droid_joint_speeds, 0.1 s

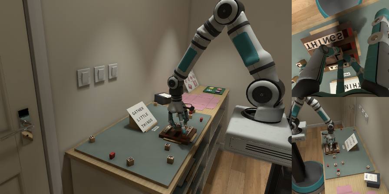R joints 13 26 125 -2 37 -28, 436 -90 86, -13 0 -99, 94 30 -13, 22, tips 0 -20 147, 109 -36 132, 10 13 146, -12 17 148, -105 -34 135. Torso joints 702. Base. Camera 122 889 566, 45 -84 -30, -88 -48 3

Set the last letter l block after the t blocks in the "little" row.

[0.01, 0.10, -0.02, -0.01, -0.08, 0.00, 0.96, 0.000, 0.000, 0.000, 0.000, 0.000, 0.000, 0.000, 0.000, 0.000, 0.000, 0.000, 0.000, 0.000, 0.000, 0.000, -0.001, 0.000, 0.000, 0.00]
